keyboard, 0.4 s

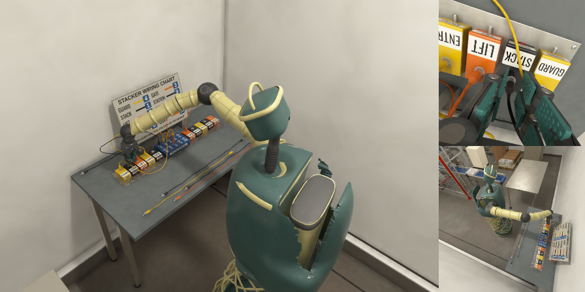R -508 1256 1413, -14 98 14, -67 1 -74, 21. Base. Camera 2212, 1 63 78, 100 -1 0

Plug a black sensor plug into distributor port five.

> d42 r55 s33 k15 e10 l3 z39
